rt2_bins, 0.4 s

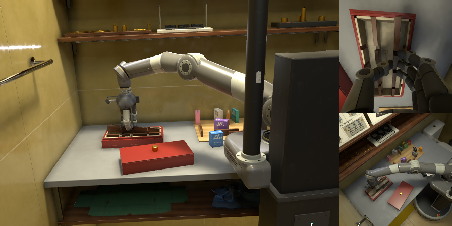R 612 535 76, 4 0 -100, 99 -11 4, 5, tips 0 -16 175, 30 12 177, 0 12 178, -30 13 179. Camera -865 492 606, 95 -11 -31, -13 -99 -4

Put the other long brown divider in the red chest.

0 128 128 131 126 127 128 255 128 128 128 128 128 128 128 128 128 128 128 128
